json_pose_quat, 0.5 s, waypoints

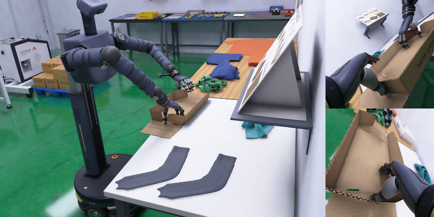R 550 -72 816, 1 0 -100, 47 88 0, 84, tips 15 -1 125, 21 95 126, 3 100 124, -13 97 121, -27 96 107. L 535 201 863, 42 -36 -83, -63 54 -56, 96, tips 15 13 123, 21 -106 124, 4 -106 125, -12 -107 121, -28 -105 102. Base. Camera 1113 -1431 1575, -37 82 -42, 92 38 -8
{"right": {"position": [0.550, -0.072, 0.816], "rotation": [0.006, 0.244, 0.970, -0.001], "gripper": 0.084, "thumb": [0.015, -0.001, 0.125], "index": [0.021, 0.095, 0.126], "middle": [0.003, 0.100, 0.124], "ring": [-0.013, 0.097, 0.121], "little": [-0.027, 0.096, 0.107]}, "left": {"position": [0.535, 0.201, 0.863], "rotation": [0.123, -0.401, 0.868, -0.264], "gripper": 0.096, "thumb": [0.015, 0.013, 0.123], "index": [0.021, -0.106, 0.124], "middle": [0.004, -0.106, 0.125], "ring": [-0.012, -0.107, 0.121], "little": [-0.028, -0.105, 0.102]}, "base": [0.000, 0.000, 0.000]}

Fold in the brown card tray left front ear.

{"right": {"position": [0.548, -0.074, 0.804], "rotation": [-0.004, 0.242, 0.970, -0.017], "gripper": 0.072, "thumb": [0.015, 0.005, 0.126], "index": [0.021, 0.093, 0.126], "middle": [0.004, 0.095, 0.126], "ring": [-0.013, 0.096, 0.121], "little": [-0.028, 0.097, 0.105]}, "left": {"position": [0.549, 0.162, 0.861], "rotation": [0.123, -0.402, 0.868, -0.264], "thumb": [0.015, 0.012, 0.123], "index": [0.021, -0.105, 0.124]}}
